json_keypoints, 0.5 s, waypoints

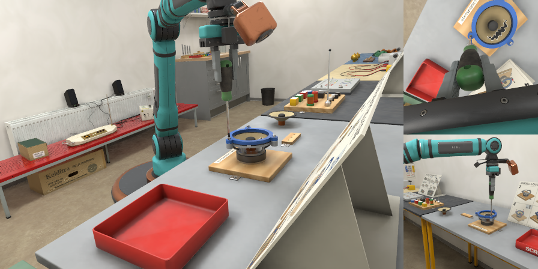R 778 -170 260, 0 0 -100, 27 96 0, 31. Camera 1368 -647 346, -80 53 -30, 57 82 -8
{"arm": {"points": [778.2, -169.7, 380.4, 771.1, -194.6, 260.4, 785.0, -145.2, 260.3]}}

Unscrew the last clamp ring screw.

{"arm": {"points": [777.7, -168.8, 377.0, 789.1, -186.5, 257.1, 766.6, -151.4, 257.0]}}
